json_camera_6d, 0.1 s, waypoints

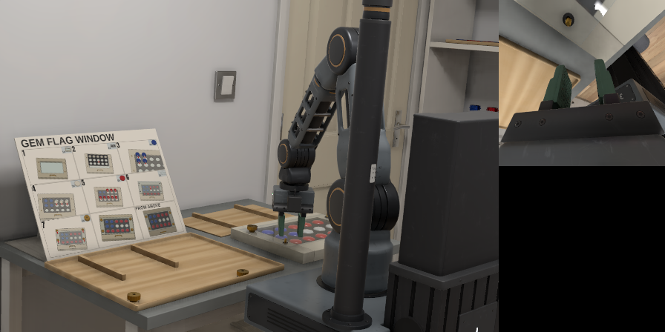R 99 155 1837, -6 98 19, 100 6 4, 34. Base. Camera 561, 7 -98 -18
{"arm": {"position": [0.099, 0.155, 1.837], "rotation": [-0.027, -0.187, 0.982, 0.998, 0.055, 0.038], "gripper": 0.034}, "base": [0.000, 0.000, 0.000]}

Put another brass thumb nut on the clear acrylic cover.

{"arm": {"position": [0.040, 0.164, 1.765], "rotation": [-0.507, -0.183, 0.842, 0.859, -0.035, 0.510], "gripper": 0.034}, "base": [0.000, 0.000, 0.000]}
